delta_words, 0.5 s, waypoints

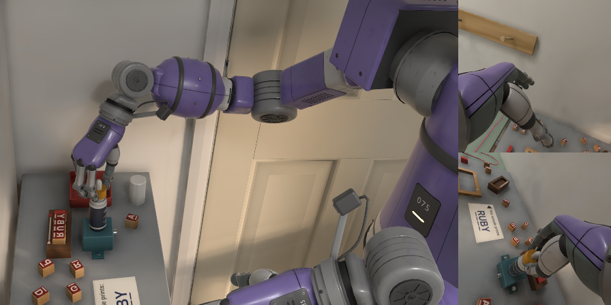R -147 746 898, 0 100 0, -53 0 -84, 22, tips 15 27 125, 24 64 125, 6 63 126, -10 43 55. L 47 528 458, -56 65 51, 70 5 72, 96, tips 15 12 123, 21 -106 124, 4 -106 125, -13 -107 122. Base. Camera 884, 8 57 82, 99 -14 0

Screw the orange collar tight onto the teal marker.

R right 1 down 3 cw 31 close 15t500517495i499492498m500491497r500500500 L right 0 B500500500
